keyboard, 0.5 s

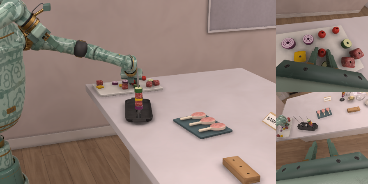R -293 343 1559, 66 70 27, 38 -1 -92, 34. L -31 702 2279, 11 71 70, 99 0 -15, 26. Base. Camera 734, 0 32 95, 100 1 0

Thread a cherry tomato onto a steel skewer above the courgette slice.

L> r57 s14 e2 x2
